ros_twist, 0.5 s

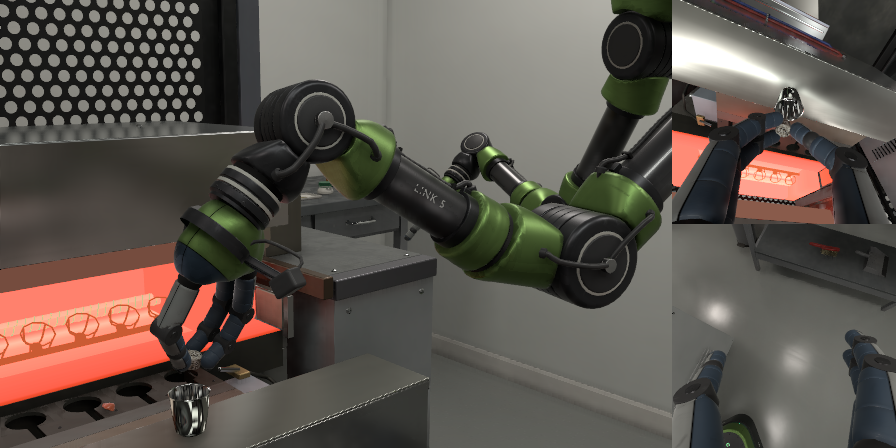R 464 -647 5, 51 -27 -82, -36 -93 8, 126, tips 0 -75 146, 12 74 147, -12 74 147. L 717 507 111, 30 -17 -94, 50 87 0, 8, tips 0 15 145, 12 -9 146, -12 -11 147. Camera 536 1137 356, 8 -98 -19, -100 -8 0

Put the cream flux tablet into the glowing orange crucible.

right_twist: {linear: {x: 0.000, y: 0.000, z: 0.000}, angular: {x: 0.00, y: 0.00, z: 0.00}}
right_gripper: {position: 0.126}
right_thumb: {thumb_x: 0.000, thumb_y: 0.000, thumb_z: 0.000}
right_index: {index_x: 0.000, index_y: 0.000, index_z: 0.000}
right_middle: {middle_x: 0.000, middle_y: 0.000, middle_z: 0.000}
left_twist: {linear: {x: 0.002, y: 0.003, z: -0.019}, angular: {x: 0.00, y: 0.00, z: 0.00}}
left_gripper: {position: 0.000}
left_thumb: {thumb_x: 0.000, thumb_y: 0.000, thumb_z: 0.000}
left_index: {index_x: 0.000, index_y: 0.000, index_z: 0.000}
left_middle: {middle_x: 0.000, middle_y: 0.000, middle_z: 0.000}
